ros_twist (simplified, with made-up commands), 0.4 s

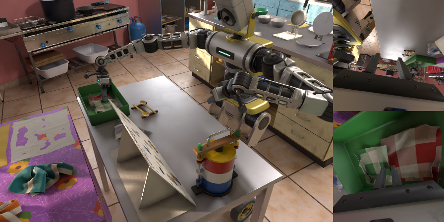R 592 -425 44, 18 28 -94, -9 -95 -30, 16. L 279 140 207, -13 -70 -71, 98 -18 0, 48. Base. Camera 920 800 757, -43 -71 -56, -84 53 -4

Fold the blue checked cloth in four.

right_twist: {linear: {x: -0.004, y: -0.022, z: 0.025}, angular: {x: -0.21, y: 0.01, z: -0.02}}
right_gripper: {position: 0.020}
left_twist: {linear: {x: 0.000, y: 0.000, z: 0.000}, angular: {x: 0.00, y: 0.00, z: 0.00}}
left_gripper: {position: 0.048}
cmd_vel: {linear: {x: 0.000, y: 0.000}, angular: {z: 0.000}}
